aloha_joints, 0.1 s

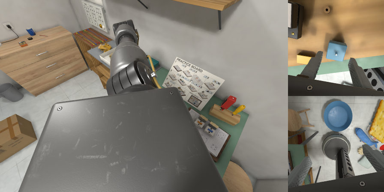R joints 167 61 -135 140 -83 40 -162, 310 -399 545, 0 0 -100, -64 -77 0, 110. L joints 34 90 -114 105 -10 -14 -74, 111 592 77, 0 0 -100, 24 -97 0, 56. Torso joints 933. Base. Head 80 52. Camera 64 74 822, 11 60 -79, 98 -17 0
[0.585, 1.578, -1.990, 1.830, -0.173, -0.249, -1.287, 0.51, 2.909, 1.056, -2.359, 2.444, -1.455, 0.700, -2.834, 1.00, 0.933, 0.000, 0.000, 0.000, 1.395, 0.911]

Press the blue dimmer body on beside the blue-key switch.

[0.585, 1.577, -1.989, 1.829, -0.174, -0.249, -1.286, 0.51, 2.910, 1.056, -2.359, 2.444, -1.455, 0.700, -2.833, 1.00, 0.933, 0.000, 0.000, 0.000, 1.395, 0.911]
